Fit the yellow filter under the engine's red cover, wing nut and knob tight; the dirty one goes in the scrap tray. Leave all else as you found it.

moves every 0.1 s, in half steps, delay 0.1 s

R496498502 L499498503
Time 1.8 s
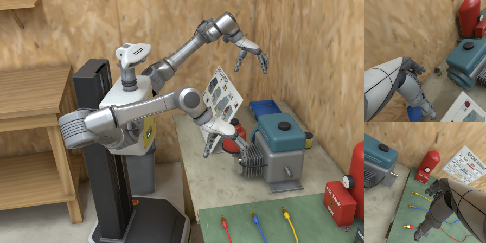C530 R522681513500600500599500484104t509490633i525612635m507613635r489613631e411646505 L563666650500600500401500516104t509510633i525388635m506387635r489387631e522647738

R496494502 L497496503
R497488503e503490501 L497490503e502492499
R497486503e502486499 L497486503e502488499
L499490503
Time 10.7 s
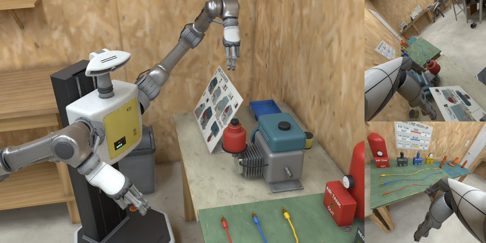C530 R452681462521593531575505434104t509490633i526612635m507613635r489543572e342667488 L539655650500600500494500600104t509510633i526388635m506387635r489456571e501652736

R589508522531504497500e604558448
R606504539530500499500e618544457
R620500559528498503500e633532467
R630492577524496507500e650516478
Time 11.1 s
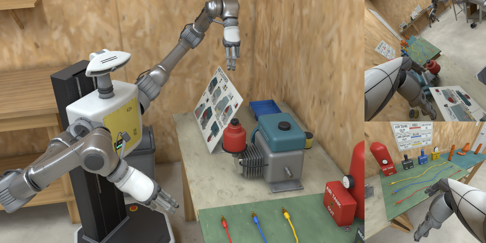C530 R473682469523582552574520436104t509490633i526612635m507613635r489543572e363679477 L539655650500600500494500600104t509510633i526388635m506387635r489456571e501652736

R636486599518494513500e656496496
R635478620513492516500e661476513
R629468637504494518500e662462531
R618462651497496520500e662444551
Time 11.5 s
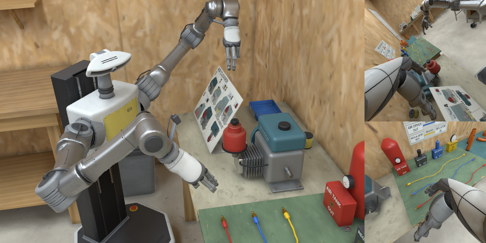C530 R503679491511576564574536443104t509490633i526612635m507613635r489543572e397679475 L540655650500600500494500600104t509510633i526388635m506387635r489456571e501652736

R605460661489496520500e647432569
R589458665481498518500e632420586
R574456666477502517500e619414601
R557458660472506514500e604414614
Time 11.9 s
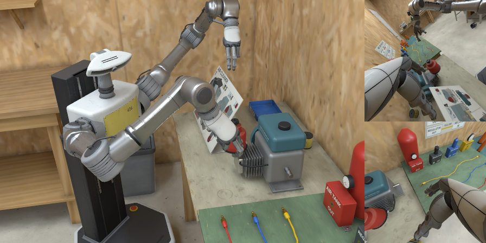C530 R525671525497582557569543441104t509490633i526612635m507613635r489543572e429664489 L540656650500600500494500600104t509510633i526388635m506387635r489456571e501652736

R541460653467508510500e585416621
R529464643465508507500e568422624
R517468629465510504500e554432623
R510470616466512500500e539438622
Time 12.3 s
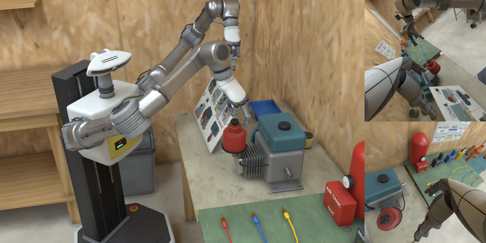C530 R535663557492593535562533428104t509490633i526612635m507613635r489543572e449645515 L540655651500600500494500600104t509510633i526388635m506387635r489456571e501652736

R505474602468512496500e526446615
R499476588469510494500e518458603
R495480572473510493500e512468589
R494484557479508493500e508476574
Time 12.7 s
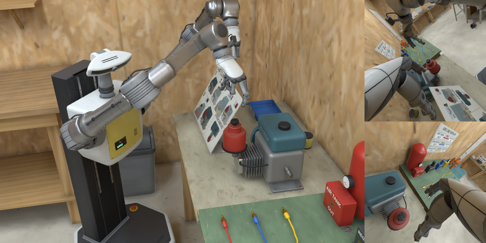C530 R537658578496599512555513418104t509490633i526612635m507613635r489543572e455633540 L540656651500600500494500600104t509510633i526388635m506387635r489456571e501652736

R493488544483506494500e505482562
R494490531487506496500e502488548
R496492518
R496496507499500499500
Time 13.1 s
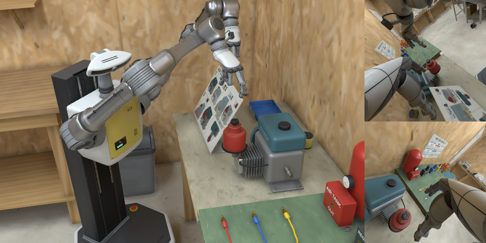C530 R536656586500600501551501414104t509490633i526612635m507613635r489543572e455628553 L540656651500600500494500600104t509510633i526388635m506387635r489456571e501652736

R496500501499500499500
hold
hold
hold
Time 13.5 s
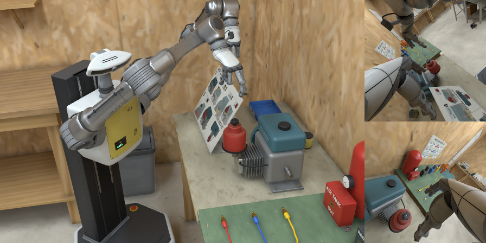C530 R536656586500600500551500414104t509490633i526612635m507613635r489543572e455627554 L540656650500600500494500600104t509510633i526388635m506387635r489456571e501652736

hold
R494496497
R492496497
hold
hold
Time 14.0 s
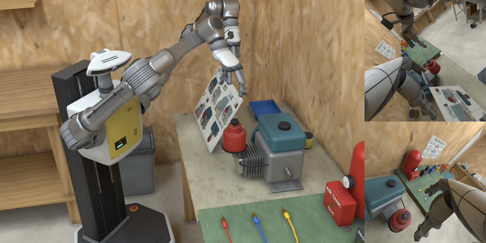C530 R536656586500600500551500414104t509490633i526612635m507613635r489543572e455627554 L540656651500600500494500600104t509510633i526388635m506387635r489456571e501652736

hold
R497520500t501504501i500497501m500498500e500500500 L497520500t501496501i500503501m500502500
R497546500t501508501i500494501m500494500e493494496 L497546500t501492501i500507501m500506500
R496570499t502510500i500491500m500491500e490492493 L497572500t502490500i500509500m500509500
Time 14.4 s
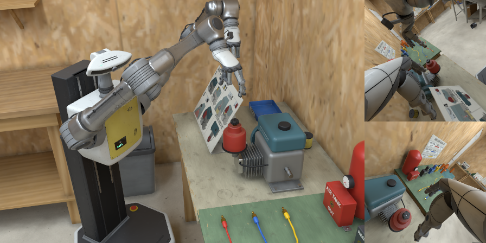C530 R536657587500600500551500414104t509491633i526612635m507612635r489543572e455627553 L540657651500600500494500600104t509509633i526388635m506388635r489456571e501653737

R497582497t502510500i500490499m500490500e499504487 L497582500t502490500i500510499m500510500
R497586497t502510500i500491499m500490500e511518483 L497570500t502491500i500509499m500510500
R497580497t502510500i500491500m500490500 L497548500t501495500i500505500m500510500
R496568499t502510500i500491500m500489500 L497524500t501496500i500505500m500505500
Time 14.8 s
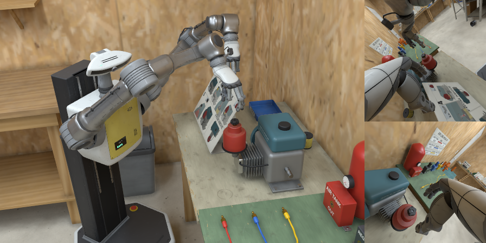C530 R536675586500600500551500414078t511504634i526598635m506600635r489543572e454627550 L540673651500600500495500600078t511496634i526402635m506400635r489456571e497658742

R496556499t502510500i500490500m500489500 Lt501496500i500505500m500505500
R496546499t502510500i500489500m500489500 Lt500489500i500507500m500505499r500500499
R496538499t500503500i500498500m500498500 Lt500499500i500502500m500501500r501500500
R497522500t501518497i499491499m500492498r500500498 Lt500501500m501500500
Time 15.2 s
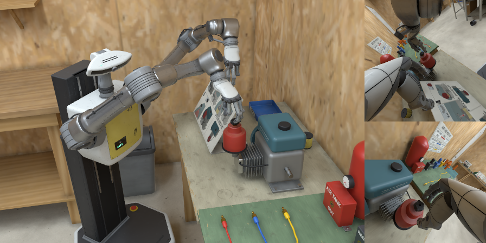C530 R536688586500600500551500414052t513517634i526585635m506586635r489543572e457632547 L540677651500600500494500600064t512489634i526409635m506408635r489456571e496659743

Rt500499500i500497500m500497500r500500499 Lr500500501
Rt499498500i500499500m501500500r500500501
Rt499494501i500498500m500500501r500500501
hold
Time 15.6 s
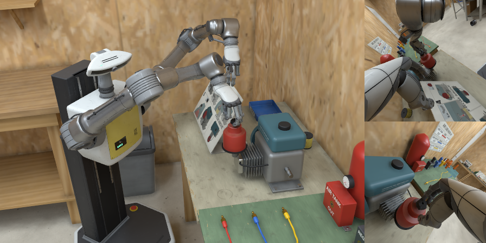C530 R536691586500600500551500414044t514522634i526583635m507582635r489543571e458633546 L540677651500600500494500600065t512490634i526409635m507408635r489456571e496659743

Ri500497500
Ri500496500
hold
Ri500496500 L496498499
Ri500496500 L496496496
hold
Ri500495500
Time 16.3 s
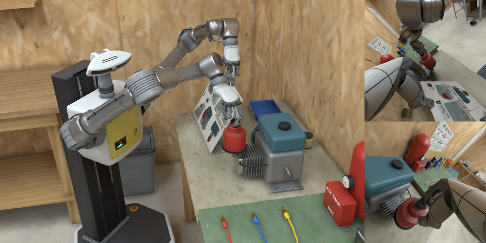C530 R536691586500600500551500414045t514521634i526582636m506581635r489543571e458633546 L540677650500600500494500600065t512490634i526409635m507408635r489456572e497659742

hold
Ri499495499
Rt500503500i499497499m500496500
Rt501504500i500498499m500495500
Rt501504500i500499500m500495500
Rt501504500i500499500m500495500
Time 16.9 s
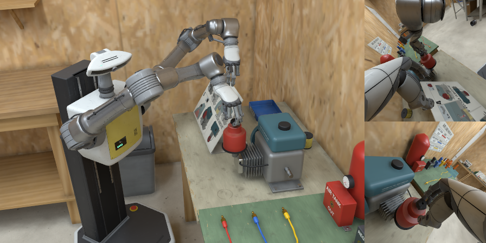C530 R536691586500600500551500414041t514523634i526582635m506577635r489543571e458633546 L540677650500600500494500600065t512490634i526409635m507408635r489456572e497659742

Ri500499500m500495500 L497498500
Rt500503500m501500500
Rt500503501
Rt500503500
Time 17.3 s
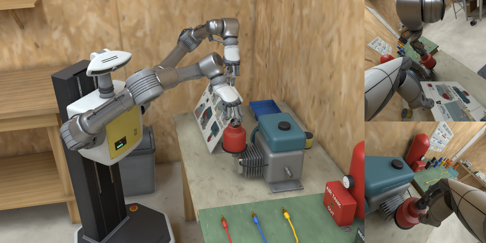C530 R536691586500600500551500414035t515527634i526583636m507574636r489543571e458633546 L540677650500600500494500600065t512490634i526409635m507408635r489456572e497659742

Rt501504500
Rt501505500m500499500
Ri500499500
Rt501503500
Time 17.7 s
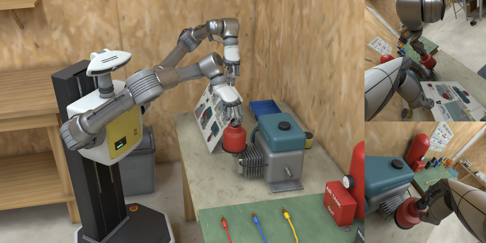C530 R536691586500600500551500414031t515532634i526583636m507575636r489543571e458633546 L540677650500600500494500600065t512490634i526409635m507408635r489456572e497659742

Rt501504500
Rt501504500
Rt501504500
Rt501504500
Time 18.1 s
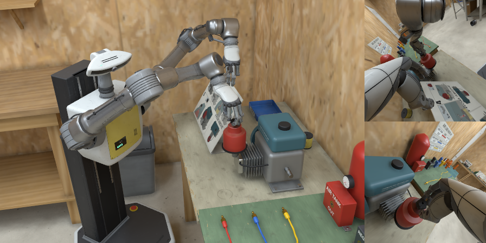C530 R536691586500600500551500414026t516536634i526583636m507575636r489543571e458633546 L540677650500600500494500600065t512490634i526409635m507408635r489456572e497659742

hold
Rt500505498i499496499m500496498
Rt501516493i499489498m499490496r500500497
Rt503526488i499484497m499485494
R497498500500480500500t503528488i499484497m499485495r500500497
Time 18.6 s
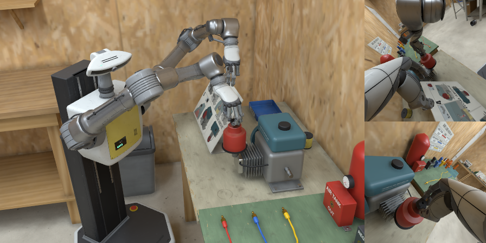C530 R536691586500600500551500414021t517540634i526582635m507572634r489543570e458633546 L540677650500600500494500600065t512490634i526409635m507408635r489456572e497659742

R499498501500448500500t502527488i498484497m500489496r500500497e486506452
R501496501503424500500t502526488i498482496m500494498r500500497
R501496504503416500500t502526488i498481496r500500497
R500498508501414499500t502526488m501494498r500501497e482530422
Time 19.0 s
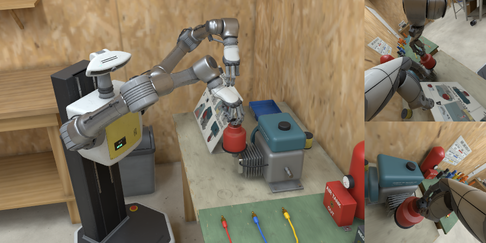C530 R535691585500600500581500441017t517542633i525583635m505567633r489543566e455634537 L539676650500600500495500600065t512490634i526409635m507408635r489456572e497659742

R500498514501414499500t502526488r500501497
R500496517503432500500t502526488r500501497
R497496520503464500500t503526488i499483497m501491496
Rt503526488r500501498
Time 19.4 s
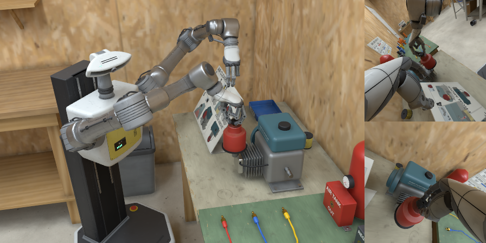C530 R536691583500600499599500488017t517542633i525583635m505567633r489545562e451641522 L540676649500600500495500600065t512490634i526409635m507408635r489456572e497659742

Rt503526488r500502499
Rt503526488
R497498506500500500500t503526488
Rt503526488
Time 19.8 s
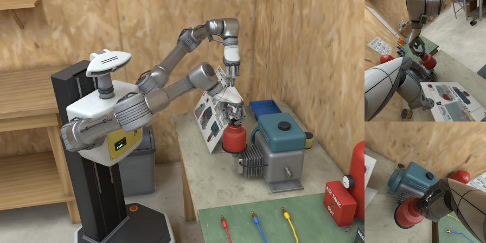C530 R536691583500600499599500489017t517542633i525583635m505567633r489547561e450641520 L540676650500600500494500600065t512490634i526409635m507408635r489456572e496659743

Rt503526488i499482497
Rt503526488
R497498500500500500500t503526488
Rt503526488
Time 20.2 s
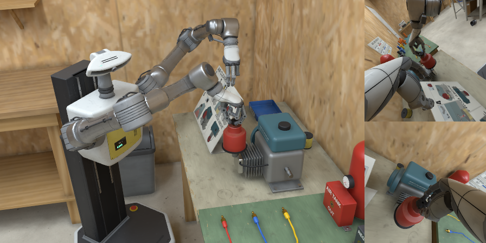C530 R536691583500600499599499488016t517542633i526582635m506566633r489547561e450641520 L540676650500600500494500600065t512490634i526409635m507408635r489456572e496659743

Rt503526488
Rt503526488m500494498
R497498497500500500500t503526488
Rt503526488i497482496
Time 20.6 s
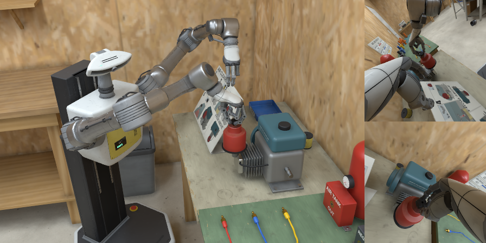C530 R536691583501600499599499488015t517542633i527583635m506564633r489547561e450641520 L540677651500600500494500600065t512490634i526409635m507408635r489456572e496659743

Rt503526488i497481496
Rt503526488
Rt503521491i498484497m500497499
Rt501508497i499494499m500499499
Rt500499500i500501500m500501500
R497498500
Rt500499500i500501500m500501500
Rm500502500
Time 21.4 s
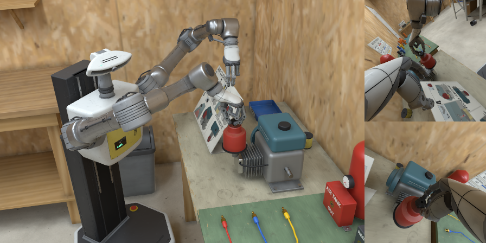C530 R536691582500600499599499488017t517541633i527584635m506563632r489547561e450642519 L540677650500600500494500600065t512490634i526409635m507408635r489456572e497659742

Rt500498500i500503500m500504500
Rt499492500i499504500m500509501r500499503
Rt498487501m501512503r500498506
Rt498488501i499501500r500497507
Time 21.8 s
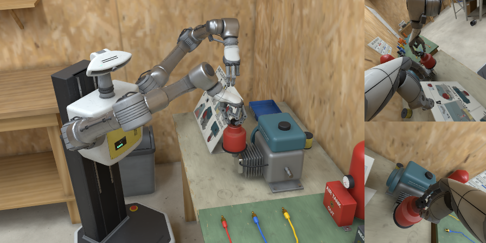C530 R536691583500600498599499488027t516536633i526588635m506571633r489546562e450641520 L540677650500600500494500600065t512490634i526409635m507408635r489456572e497659742

R497498503i500499500m500503502r500499506
R497496534503494500500i500497500r500499504
R498492566i500497500m500499500r500500503
R512492544501496501500t500499500i500497500
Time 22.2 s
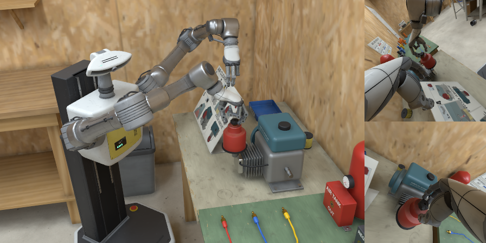C530 R536691587500600500599500490042t515526634i526586635m505582637r489543570e451642521 L540677650500600500494500600065t512490634i526409635m507408635r489456572e497659742

R525496497i500497500m501491498
R513498451i500497500
R489498429501500499500i500497500m500499500e472506455
R464498449i500497500m500501500
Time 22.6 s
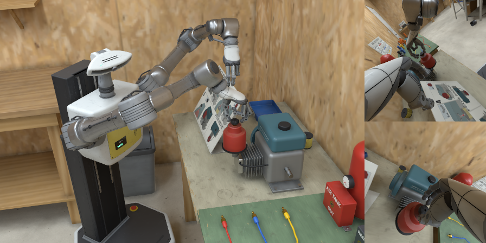C530 R540690585499600500600501491038t514524634i526583635m507575635r489544571e453643523 L540677651500600500494500600065t512490634i526409635m507408635r489456572e497659742

R449498485
R456498529i500497500
R471498562
R498498575i501483499
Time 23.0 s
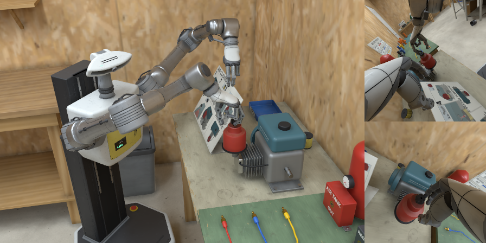C530 R532690583501600500599499489045t514525634i524597636m507576635r489544571e447641517 L540677650500600500494500600065t512490634i526409635m507408635r489456572e497659743

R519498574i500475499m501499500
R532500550i499475497m506494499
R535502499i499491499m505484498e516516507
R520500446i500502501m502493499
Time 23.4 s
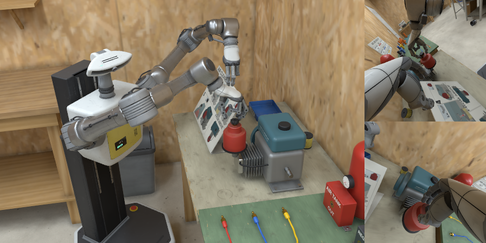C530 R538690593500600499600500490033t514525634i525571634m507578636r489544571e454641526 L540677652500600500494500600065t512490634i526409635m507408635r489456572e496659743

R496500422i500505501m500499500
R468498442m499502500
R449496480
R453496527
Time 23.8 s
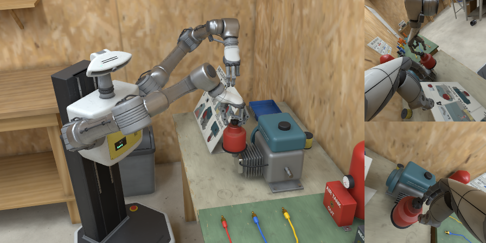C530 R536690580500600500600500490036t514525634i525579635m507576635r489544571e449643518 L540677650500600500495500600065t512490634i526409635m507408635r489456572e497659742

R468498562
R494498576i502486499e529488550
R515498575i502474499e538494555
R529500555i500472498m504494499e537510540
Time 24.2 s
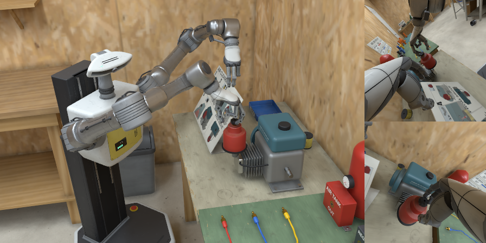C530 R534690587500600500599500488048t514525634i526590636m502589637r489544571e449640520 L540677649500600500495499600065t512490634i526409635m507408635r489456572e497659742

R535500504i500486498m503483497e521518513
R524500451i501502500
R504500424i501507501m500499500
R474498439i500507501
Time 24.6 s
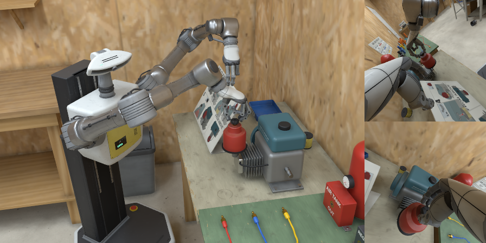C530 R540690586499600500600501491032t514525634i526571635m507574635r489544571e453642524 L540677651500600500494500600065t512490634i526409635m507408635r489456572e496659743

R451496473m500502501
R452496519m500501500
R464498555 L496498504
R490498575i501487499
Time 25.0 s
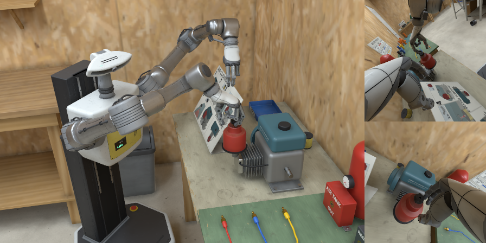C530 R532690581501600500599499489042t514525634i523591636m507576635r489544571e447642516 L540677650500600500494500600065t512490634i526409635m507408635r489456572e497659743

R512498578i503475499e536494557
R528498560i501471497m503499500e535504547
R537500523i499478496m505486498e525516520
R527498465i500499500m502488498
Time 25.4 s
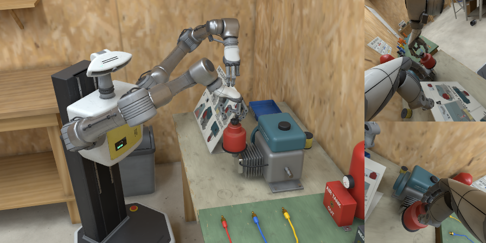C530 R537690592500600499599500490033t514525634i525570634m506580636r489544571e453640525 L540677651500600500494500600065t512490634i526409635m507408635r489456572e496659743

R506500427i500508502m501498500
R477500430m500501500
R455498463i500505501
R452498511
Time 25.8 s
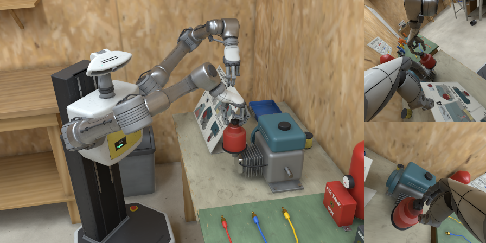C530 R537690580500600500600500491035t514525634i525577636m507575635r489544571e450643519 L540677650500600500495500600065t512490634i526409635m507408635r489456572e497659742

R461498549
R485498573i501490499e522484543
R508498582i502478498
R524498564i501473497
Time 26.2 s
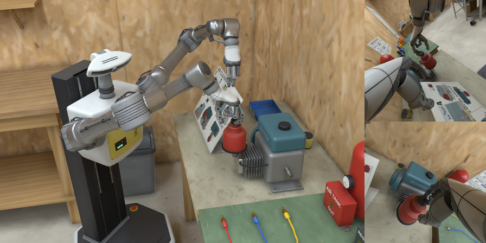C530 R533690585500600499599500487047t514525634i525594636m502583637r489544571e449640519 L540677649500600500495500600065t512490634i526409635m507408635r489456572e497659743

R535500527i500478496m505484497
R530498468i501498500m501487497
R513500428i501506502m500497499
R484500429i500507502m500501501
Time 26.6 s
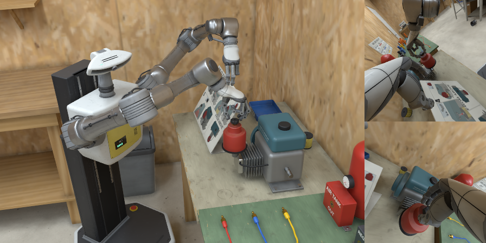C530 R540690588499600499600500491030t514525634i526570634m507574634r489544571e454642525 L540677652500600500494500600065t512490634i526409635m507408635r489456572e496659743

R458498457i500504501m500503501e466496460
R450496504e477486486
R456496544
R481498569i501491499
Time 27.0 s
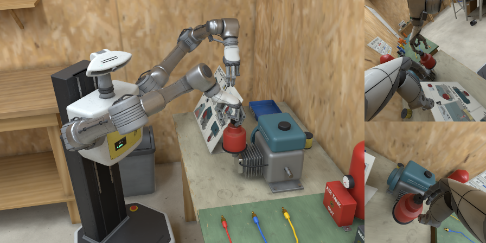C530 R533690580500600500599500489041t514525634i524588636m507576635r489544571e447641516 L540677650500600500494500600065t512490634i526409635m507408635r489456572e496659743

R505498582i503479498
R524498567i501472498m501499500
R535500536i498477496m504485497
R530498476i500498500m501486497
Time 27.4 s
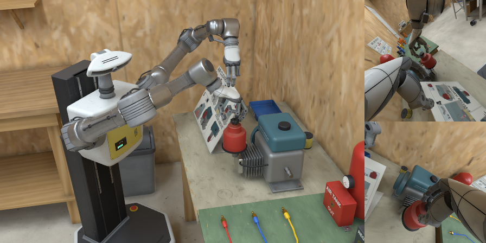C530 R537690592500600499599500490035t514525634i525571635m506581636r489544571e453640525 L540677651500600500494500600065t512490634i526409635m507408635r489456572e496659743

R516500434i500506501m501497499e488514467
R488500431i500507502m500501501
R464498454i500504501m500502501
R468496481
